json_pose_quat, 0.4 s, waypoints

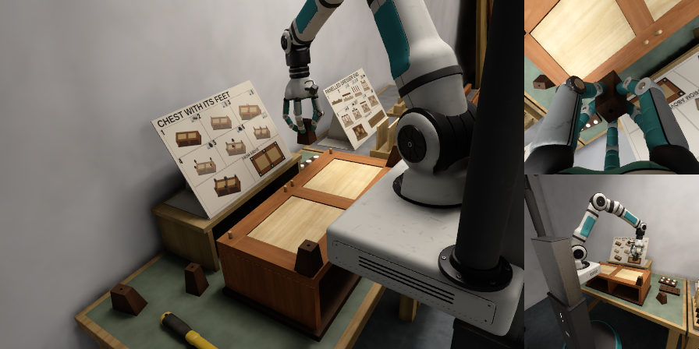R 522 -225 1045, -13 11 -99, 99 8 -12, 32, tips 0 -26 146, 24 -8 146, 12 20 145, -12 20 145, -21 -7 146. Base. Camera -135 651 1457, 62 -63 -46, -75 -66 -11
{"arm": {"position": [0.522, -0.225, 1.045], "rotation": [0.084, -0.678, -0.730, 0.005], "gripper": 0.032, "thumb": [0.000, -0.026, 0.146], "index": [0.024, -0.008, 0.146], "middle": [0.012, 0.020, 0.145], "ring": [-0.012, 0.020, 0.145], "little": [-0.021, -0.007, 0.146]}, "base": [0.000, 0.000, 0.000]}

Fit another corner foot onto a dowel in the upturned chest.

{"arm": {"position": [0.549, -0.341, 1.017], "rotation": [0.079, -0.673, -0.735, 0.007], "gripper": 0.018, "thumb": [0.000, -0.005, 0.134], "index": [-0.006, 0.001, 0.126], "middle": [0.013, -0.005, 0.134], "ring": [-0.013, -0.006, 0.133], "little": [0.009, 0.002, 0.126]}}
